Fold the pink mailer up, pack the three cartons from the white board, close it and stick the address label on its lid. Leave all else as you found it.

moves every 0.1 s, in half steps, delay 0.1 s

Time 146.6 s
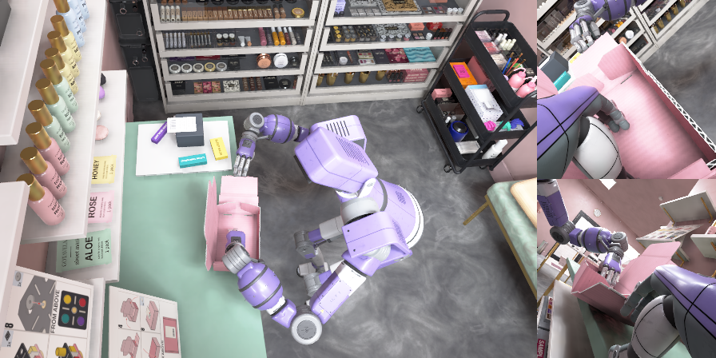C558 R501830461484574434484432428040t515519624i521574625m503573624r487576622e579833513 L498837384493600501500501400071t514497624i520414626m504407625r488405622e551812316

R490452452506490498500 Lt501503500
R486450447513488497500i500501500m501503501
R484452444519488498500m501503501
R486458444523488497500
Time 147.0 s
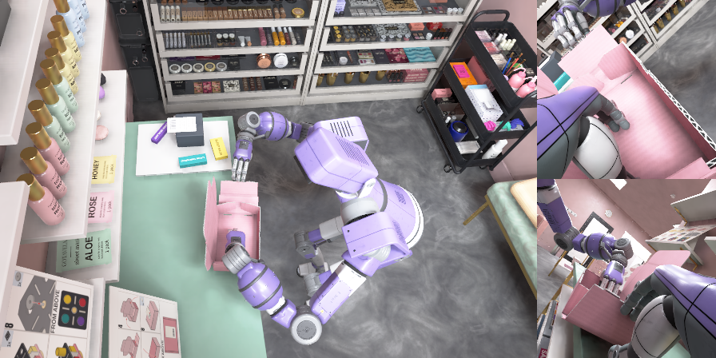C558 R499819451491579439489438422041t515519624i521574625m504576626r487576622e569829516 L498837384493600501500501400071t514496625i520413626m504406625r488405622e551812316

R490464446529484498500m500501500
R488474443530482499500m499499499
R481488441527488499500
R480494439520494499500
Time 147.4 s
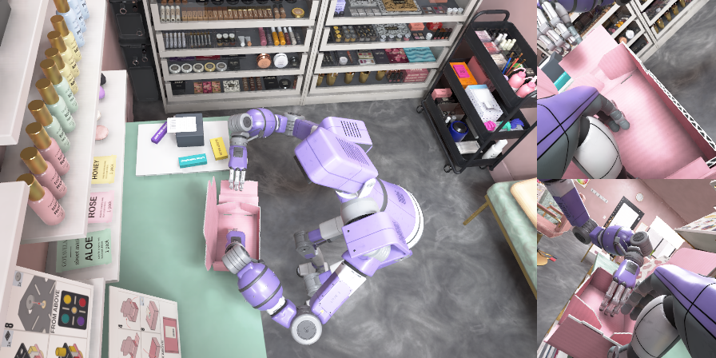C558 R497813439498590457497457410044t516517624i521576625m504576625r487576622e550818518 L498837384493600501500501400072t515497625i520413626m504406625r488405622e551812316

R484500438513494500500
R488508443508496501500t499502500i500499500
R493516449t498503500
R498524456503500500500
